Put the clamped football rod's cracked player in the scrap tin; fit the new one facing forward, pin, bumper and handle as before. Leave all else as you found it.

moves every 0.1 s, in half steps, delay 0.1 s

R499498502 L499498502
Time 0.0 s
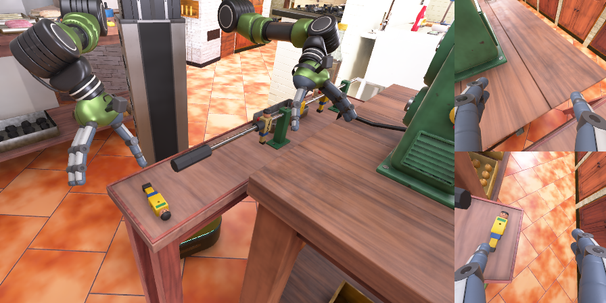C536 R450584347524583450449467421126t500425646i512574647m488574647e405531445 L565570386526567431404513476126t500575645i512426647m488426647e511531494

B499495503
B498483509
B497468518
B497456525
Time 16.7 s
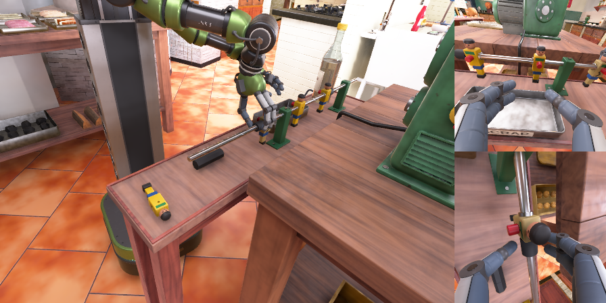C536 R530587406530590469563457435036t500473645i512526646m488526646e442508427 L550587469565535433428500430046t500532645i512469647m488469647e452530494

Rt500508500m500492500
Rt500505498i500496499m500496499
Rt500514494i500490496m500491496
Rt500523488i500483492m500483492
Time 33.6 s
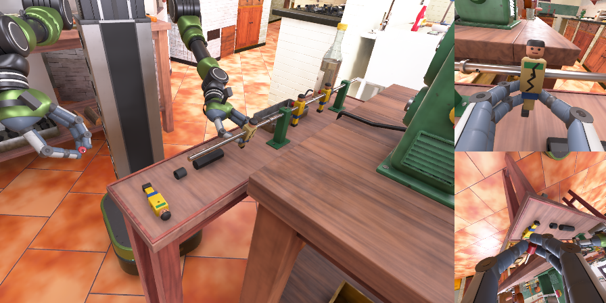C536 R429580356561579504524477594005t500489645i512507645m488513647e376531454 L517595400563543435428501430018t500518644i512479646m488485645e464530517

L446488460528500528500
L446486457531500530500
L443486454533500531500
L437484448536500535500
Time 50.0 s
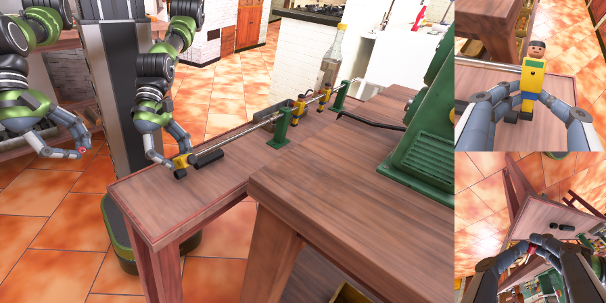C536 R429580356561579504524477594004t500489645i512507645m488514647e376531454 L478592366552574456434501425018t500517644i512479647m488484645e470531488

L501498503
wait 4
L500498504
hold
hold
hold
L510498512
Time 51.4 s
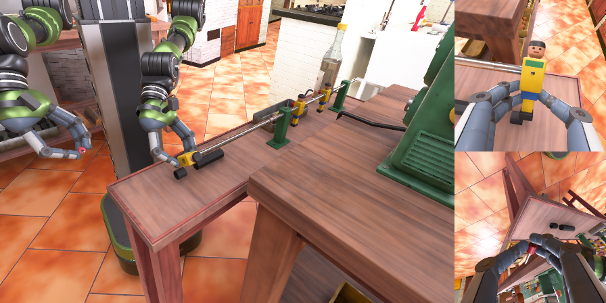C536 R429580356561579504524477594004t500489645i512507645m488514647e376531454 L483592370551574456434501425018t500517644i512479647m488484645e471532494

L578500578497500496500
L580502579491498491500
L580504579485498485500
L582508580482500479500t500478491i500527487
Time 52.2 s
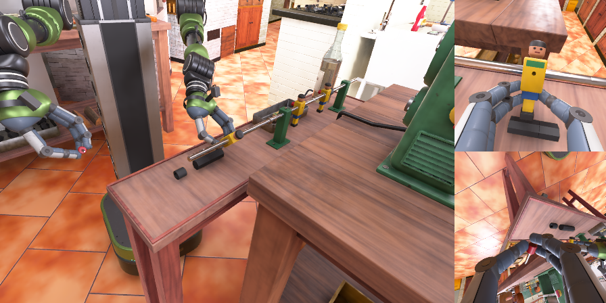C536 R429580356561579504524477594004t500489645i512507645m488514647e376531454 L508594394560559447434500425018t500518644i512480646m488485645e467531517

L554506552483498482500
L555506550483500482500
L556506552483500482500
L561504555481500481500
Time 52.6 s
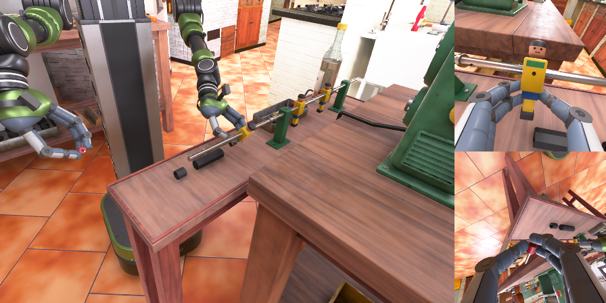C536 R429580356561579504524477594004t500489645i512507645m488514647e376531454 L518595402566548442434499425018t500518644i512480646m488485645e463530520

L566504560480498478500
L562504558481498481500
L552502548485498485500
L536500535
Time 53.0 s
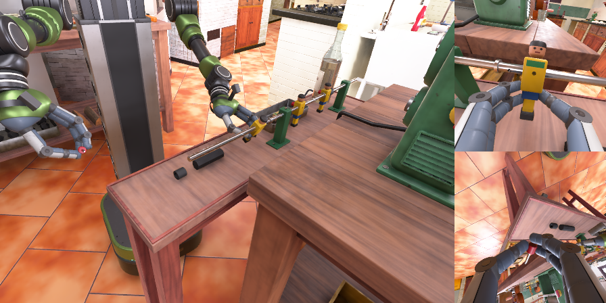C536 R429580356561579504524477594004t500489645i512507645m488514647e376531454 L528596411570534438434498425018t500518645i512480646m488485645e458530518

L522498523
L511498513
hold
hold
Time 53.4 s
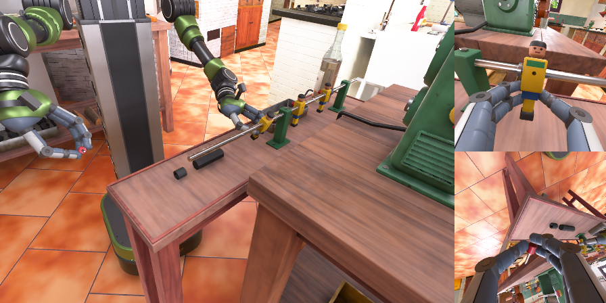C536 R429580356561579504524477594004t500489645i512507645m488514647e376531454 L532596414571531437434497425018t500518644i512480646m488485645e457530516

hold
R510500510 Lt500484494i500518493m500509497
R525500520501500503500 Lt500496499i500504499m500502499
R553502537503500506500 Lt500501500i500499500m500499500
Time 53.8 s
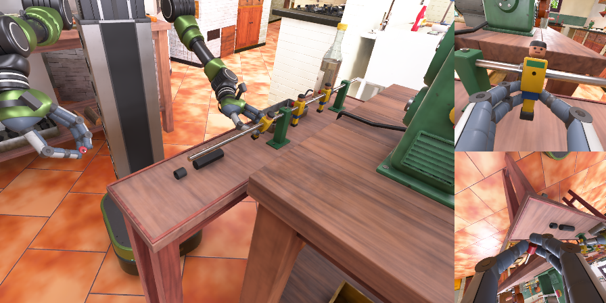C536 R431580357561579504524477594004t500489645i512507645m488514647e375531454 L532596414571531437434497425020t500519645i512480646m488485646e457530516

R576502554504500509500 Lt500502500i500498500m500498500
R594504566505498512500 L497496505t500503500i500497500m500497500
R603506571506498514500 L490494510t500505500i500495500m500493500
R606506573506498514500 L481492524t500510500i500493500m500489500
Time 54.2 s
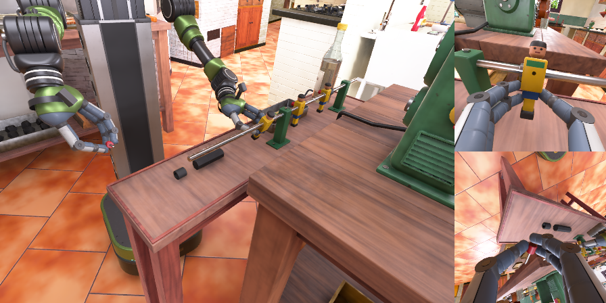C536 R444581367555583507525476594004t500489645i512507645m488514647e371531452 L532595415571531437435497424027t500523645i512476646m488481646e457530517

R608506574507498513500t500504499i500499500m500492498 L472490540496500498500i500495500m500490501
R607506575507498513500t500505498i500498499m500491497 L480498559490502493500t500505500i500497500
R607506575507498513500i500499499m500492497 L494508574482504486500
R608504574507500513500m500492497 L520516586477506483500
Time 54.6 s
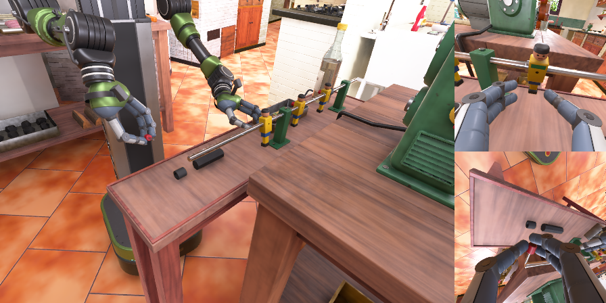C536 R462583379548587510526475593003t500489645i512506645m488513647e373532444 L529595423571526435434496425042t500531645i512471647m488472647e451528520

R608506574507500513500t500503499i500501500m500493497 L541514590475508482500m500499500
R609506572506498514500t500504499m500492497 L560502587478510482500
R608506574506498514500t500505498i500499500 L574490582484516483500
R608506574506498514500t500505498i500500501 L584478581496522486500
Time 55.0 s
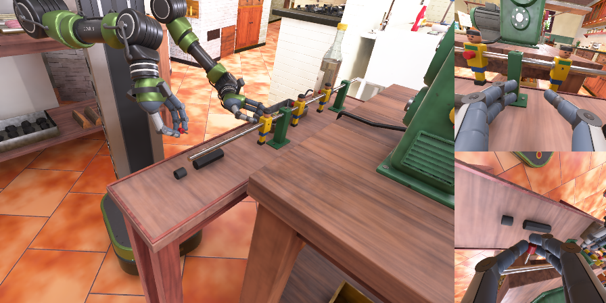C536 R480584390541590513528474592004t500489645i512507645m488513647e385532436 L537595437569510429429494430042t500531645i512471647m488471647e452530506

R607504575507498513500t500503499i500501501m500493498 L588472581506530492500
R607504575507498513500 L586470580519538499500
R607504575507498513500t500504499i500500499m500492497 L584470576528542506500
R604504576507498513500m500493497 L575472567535544512500
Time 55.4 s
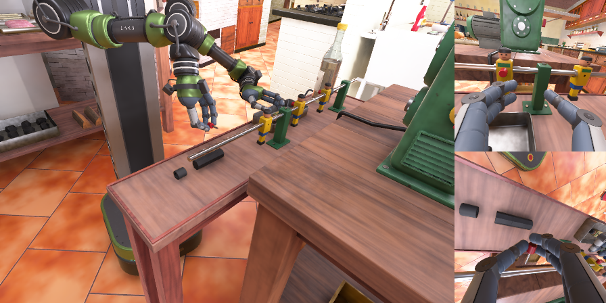C536 R499585402534593517530473592004t500489645i512507645m488513647e402529433 L551591449555513417416500445042t500531645i512471647m488471647e466532500

R602504577507498513500t500505498i500499500m500492497 L565474557534542516500
R599504578506498514500t500506498i500499500m500491497 L546480541528534515500
R595504578507498513500t500507497i500498500m500490496 L531486528520526513500
R580502563505500512500t500508497i500497499 L515492515
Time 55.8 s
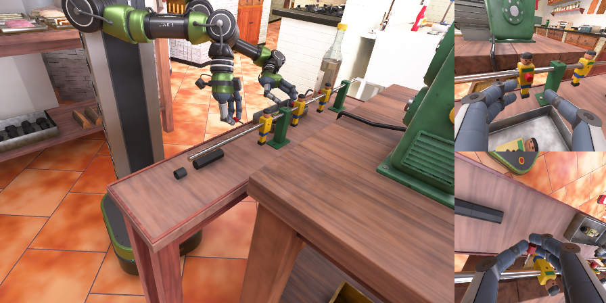C536 R516587415526594520531472591003t500490645i512506645m488513647e421522433 L560588457535531412407500464042t500531645i512471647m488471647e480532502

R563500543505500507500t500509496i500497499m500488495 L506494506507508504500
R542498520
R525496504502500501500t500505498i500501500m500490496
Rt500501499i500504501m500492497
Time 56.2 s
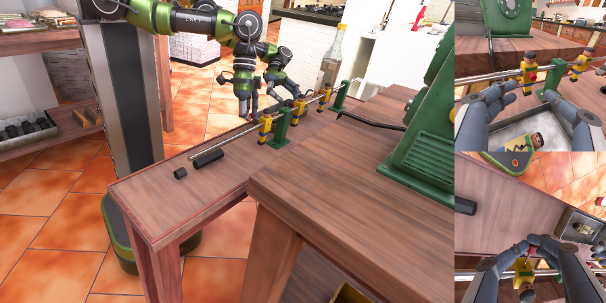C536 R525587421523595522532471590001t500490644i512504644m488514647e432516433 L561588458531534411406500467042t500531645i512471647m488471647e483531502

hold
R498500499
Rt500504499m500493497
hold
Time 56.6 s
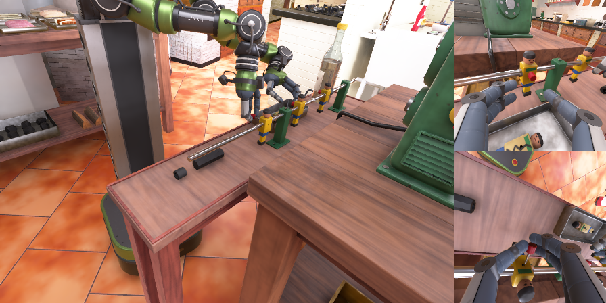C536 R526587420523595522532471590005t500489645i512507645m488513647e433515433 L561588458531535411406500467042t500531645i512471647m488471647e483531502

hold
hold
R496498500
R494498499 L494496499
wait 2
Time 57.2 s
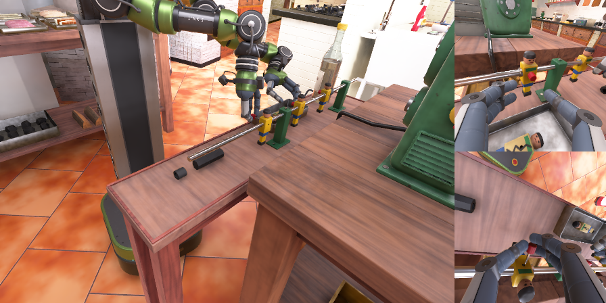C536 R525587420523595522532471590004t500489645i512507645m488513647e433515433 L561588457531534411406500467042t500531645i512471647m488471647e482531502

R496498500
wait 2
R498498499
R499498497500502500500
R502498496
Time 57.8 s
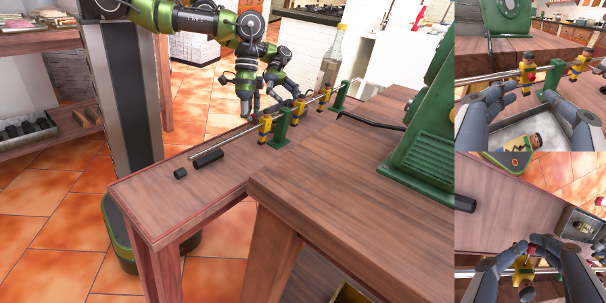C536 R525587420523595522532471590004t500489645i512507645m488513647e433515433 L561588457531534411406500467042t500531645i512471647m488471647e482531502

R503498495
R504498493
R504496493
R503496495
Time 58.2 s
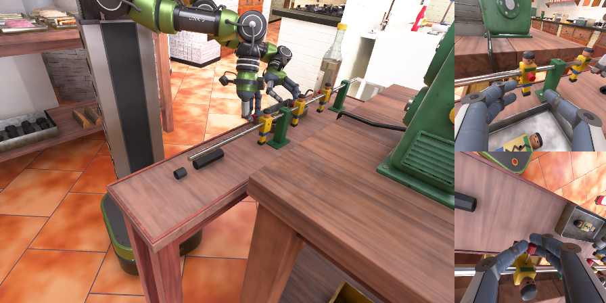C536 R526587419523595522533471590004t500489645i512507645m488513647e434514432 L561588457531534411406500467042t500531645i512471647m488471647e482531502

hold
hold
hold
hold
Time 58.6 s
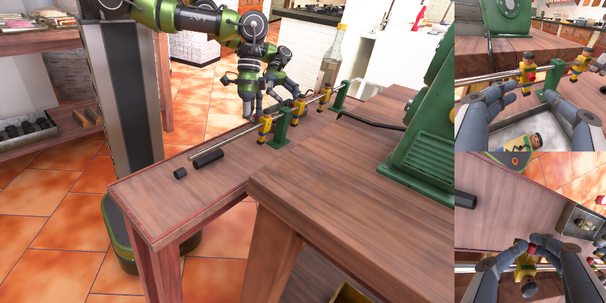C536 R527587418523595522533471590004t500489645i512507645m488513647e435514432 L561588457531534411406500467042t500531645i512471647m488471647e482531502

hold
R498498499t500507497i500498499m500491497
R501500498t500511495i500495498m500488495
R505500496t500511495i500494498m500487495
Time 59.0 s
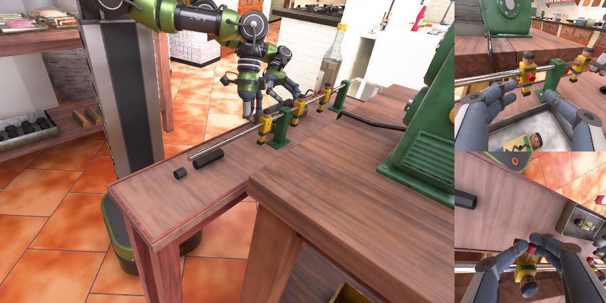C536 R527587418523595522533471590003t500490644i512506644m488514647e435514432 L561588457531534411406500467042t500531645i512471647m488471647e482531502

R506500494
R507498490
R507498490m500485494
R508496489t500510496i500498499m500484493
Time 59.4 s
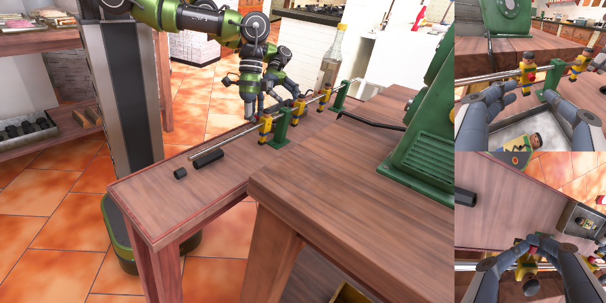C536 R528587417523595522533471590000t500491644i512502643m488514647e437512431 L561588457531534411406500467042t500531645i512471647m488471647e482531502

R508498489t500512494i500496498m500482492
R508498489t500515493i500494497m500480491
R510496490t500517491i500493496m500477489
R511496488498502499500t500518490i500492496m500475488
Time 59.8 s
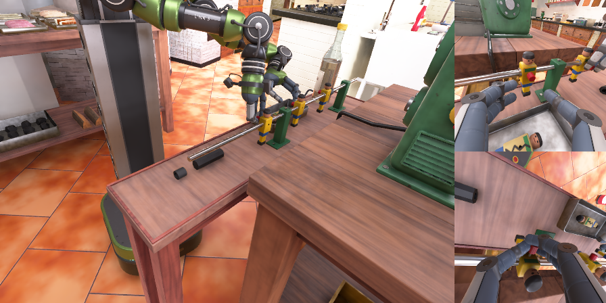C536 R529587416522595522533471590000t500493643i512500642m488515647e439511430 L560587457531534411406500467042t500531645i512471647m488471647e482531502

R513496489t500520488i500490494m500472486
R511496488t500520489i500491495
R509496491
Rt500519490
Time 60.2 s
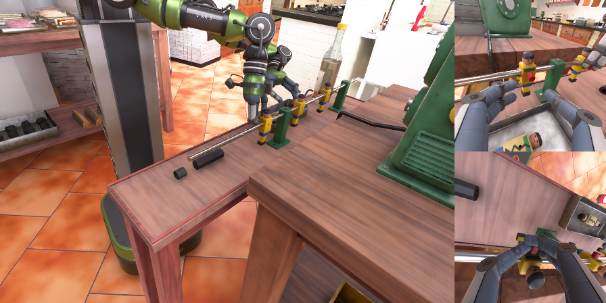C536 R530587414522595522533472590000t500493643i512499641m488515647e441509430 L560587457531534411406500467042t500531645i512471647m488471647e482531502

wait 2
R501498498500500500500t500511495i500495498m500483494
R498498499t500501500i500499500m500498500
Rt500499500i500501500m500501500
R497500501t500498500i500502500m500502500
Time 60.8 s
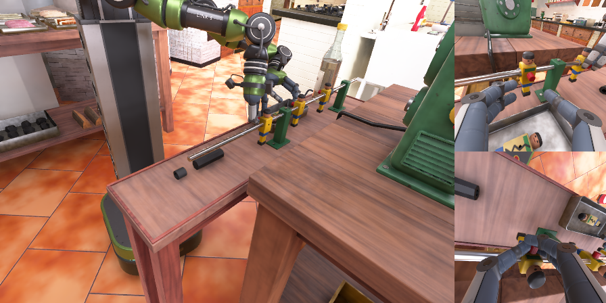C536 R530587414522595522533472590000t500492643i512500642m488516648e440510430 L560587457531534411406500467042t500531645i512471647m488471647e482531502

R493500505t500496499i500504499m500503499
R487500511500502500500t500496500i500503500
R475500514502508496500
R459502512504516493500t500498500m500499500
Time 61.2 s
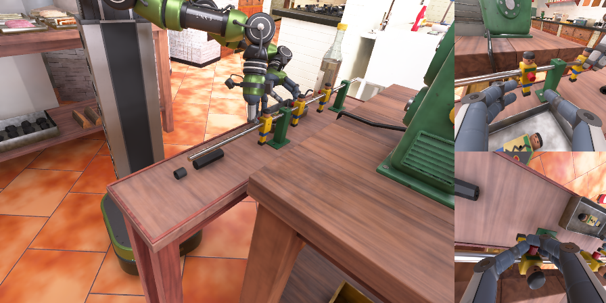C536 R530587415522595522534472590005t500489643i512503642m488519647e438511431 L561588457531535411406500467042t500531645i512471647m488471647e482531502

R445504500507530488500t500498501i500505502
R436508488508542484500t500497502i500509503m500498500
R433510478512554482500t500496502i500510503
R432512470514560482500i500508503
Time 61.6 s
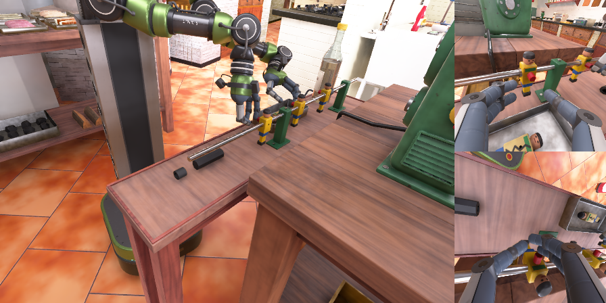C536 R522588415532593520547466582010t500486644i512509644m488518647e425520431 L561588457531534411406500467042t500531645i512471647m488471647e482532502

R433512469516562486500t500497501m500499499
R432514466516562491500i500503501
R433514464514562494500
R434514462515564497500
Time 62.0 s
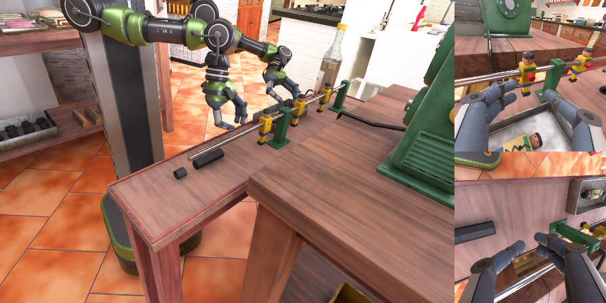C536 R511590409546588514569455557016t500483645i512515646m488517646e412526431 L561588457531534411406500467042t500531645i512471647m488471647e482531502

R438514460514564499500
R441516457515564501500
R443518454514564503500
R445516455513564505500
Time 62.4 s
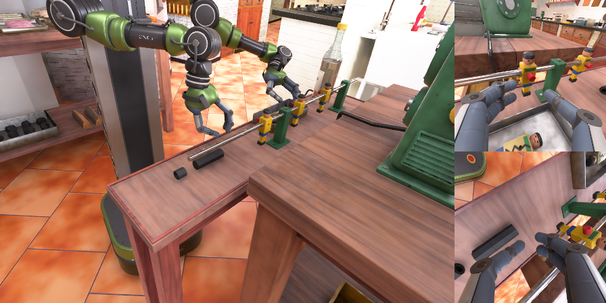C536 R501593402550587504584451525016t500483645i512516646m488517646e405528430 L561588457531534411406500467042t500531645i512471647m488471647e482531502

R443516454514564508500
R445516455513564509500
R446516453512564511500
R446516453511564513500
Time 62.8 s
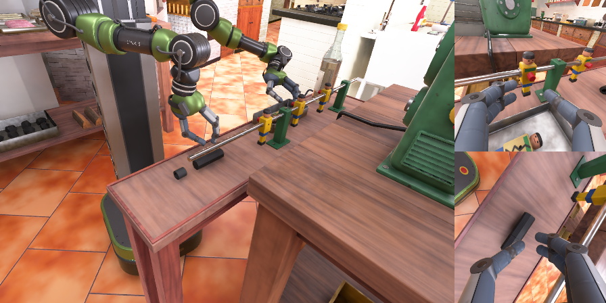C536 R493596395546588494588453493016t500483645i512516646m488517646e403529429 L561588457531534411406500467042t500531645i512471647m488471647e482531502

R446516453512564516500
R446516453514564516500
R448514454513562518500
R451514456512558520500
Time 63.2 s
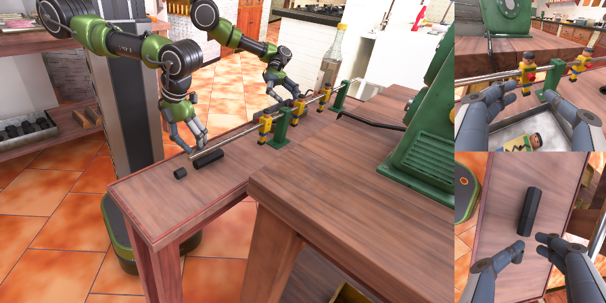C536 R483599386533593485581464454016t500483645i512516646m488517646e403528426 L561588457531534411406500467042t500531645i512471647m488471647e482531502

R460510465509546516500
R470508475507534513500
R482504488
R489502494
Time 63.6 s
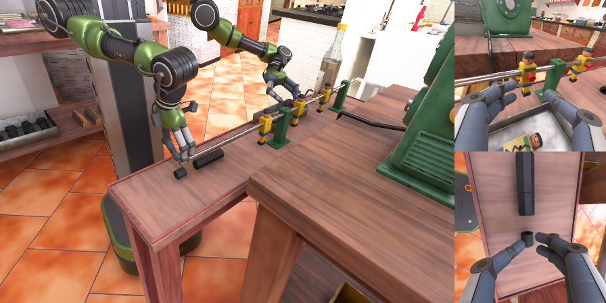C536 R477601381520596483569474433016t500483645i512516646m488517646e405527423 L561588457531535411406500467042t500531645i512471647m488471647e482531502

hold
R496498500500502500500
R497498501
hold
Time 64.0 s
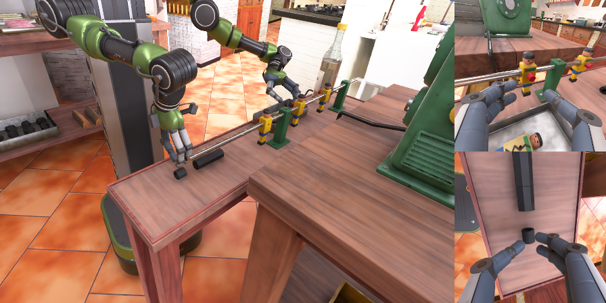C536 R476601380519597483568474431016t500483645i512516646m488517646e405527423 L561588457531534411406500467042t500531645i512471647m488471647e482531502

hold
R498504499501500503500t500491500i500509500m500509500
R501508498503500504500t500489500i500511500m500511500
R502516496507500508500m500509500
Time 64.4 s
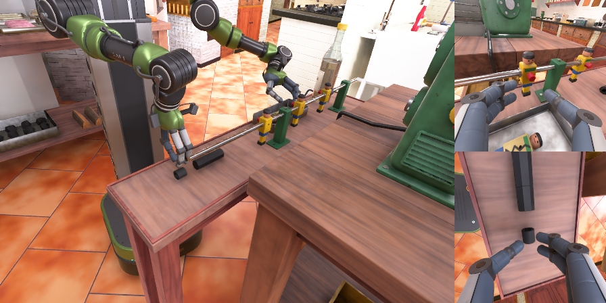C536 R476602380518597483568476431029t500476645i512522646m488523646e406527422 L561588457531534411406500467042t500531645i512471647m488471647e482531502

R503522495510498510500
R503528495511498513500
R503532495513500514500
R505532496513500514500
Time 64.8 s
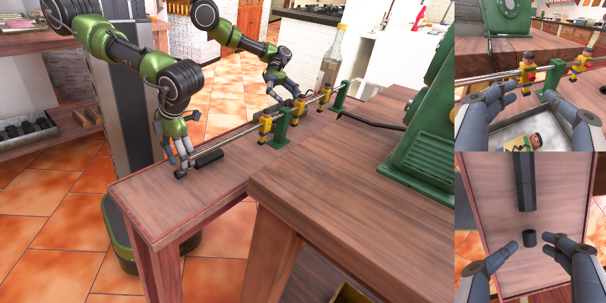C536 R477606379511599489570484430038t500472645i512527646m488527646e413524418 L561588457531535411406500467042t500531645i512471647m488471647e482531502

R503528495513500514500
R502522496510500512500
R499514497507500508500
hold
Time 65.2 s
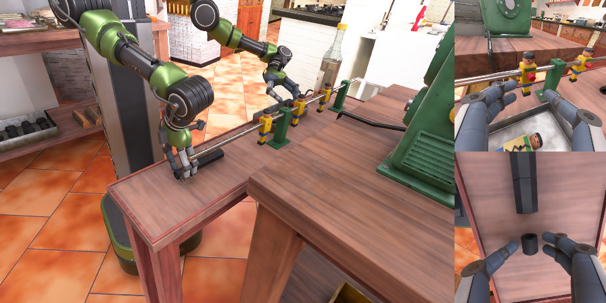C536 R478611379504600495570494429038t500472645i512527646m488527646e421518412 L561588457531535411406500467042t500531645i512471647m488471647e482531502

hold
hold
hold
R497500501
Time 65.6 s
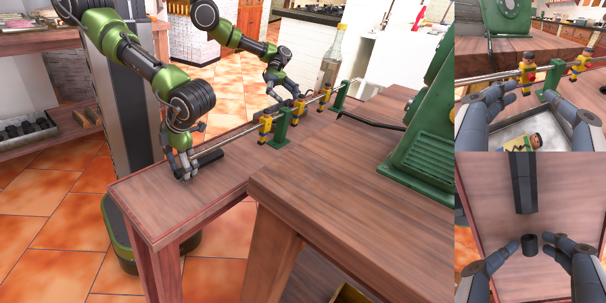C536 R478611379504600496570495429038t500472645i512527646m488527646e422517411 L561588457531534411406500467042t500531645i512471647m488471647e482531502

R497500501
hold
Rt500508500i500492500m500492500
Rt500512500i500488500m500488500
Rt500512500i500488500m500488500
Rt500503499i500497499m500497499
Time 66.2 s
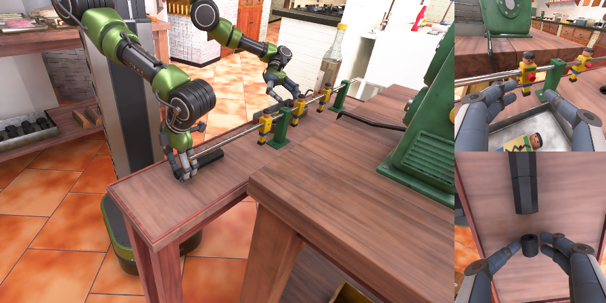C536 R478611379504600496570495429022t500480646i512519647m488519647e422517411 L561588457531534411406500467042t500531645i512471647m488471647e482531502

Rt500512494i500491496m500491496
Rt500522489i500483493m500483493
Rt500526486i500480491m500480491
Rt500524488
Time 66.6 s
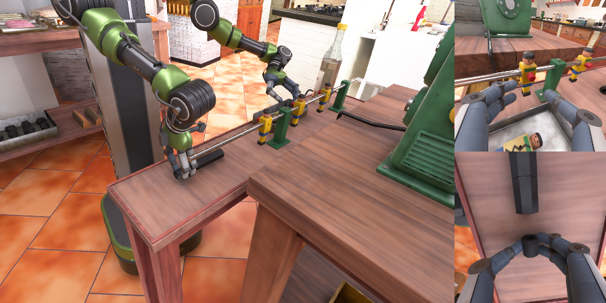C536 R478611379504600496570495429019t500483644i512518646m488518646e422517411 L561588457531534411406500467042t500531645i512471647m488471647e482531502

R497494501498500499500i500479491m500479491
R496486503494500494500
R492472502489500487500
R485454499482500479500
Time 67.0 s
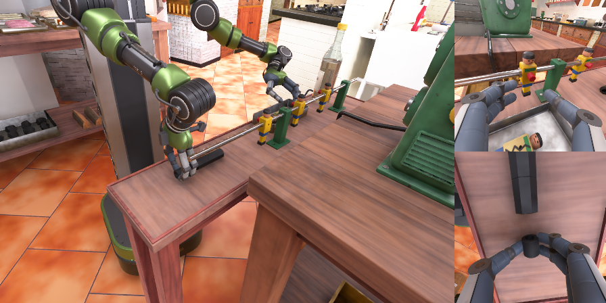C536 R478610379505600495570493429018t500483643i512518646m488518646e419520413 L561588457531535411406500467042t500531645i512471647m488471647e482531502

R476438485479500475500
R469426465478500477500
R470422446479500480500
R476426430480500482500
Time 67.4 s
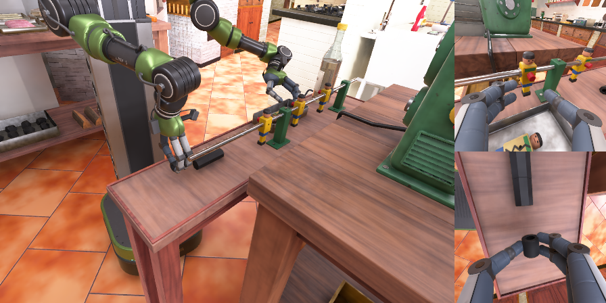C536 R475600375518597483568476431018t500483643i512518646m488518646e405527421 L560587458531534411406500467042t500531645i512471647m488471647e482531502

R497436426483500484500
R522446425485502485500
R540456438486502488500
R546468456489500492500
